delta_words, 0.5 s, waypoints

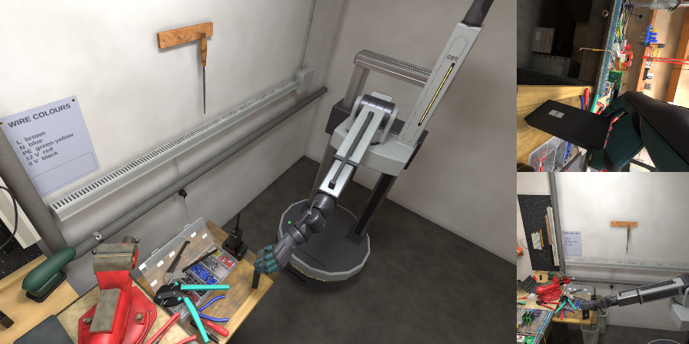R 106 891 542, -82 56 11, -13 0 -99, 54, tips 15 13 122, 21 82 123, 4 82 123, -12 78 120, -28 80 107. Camera 1037, 7 66 75, 99 -11 0

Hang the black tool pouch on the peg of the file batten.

R up 48 away 1 cw 2 close 17t501513498i500490500m500492500r500496500l500496501
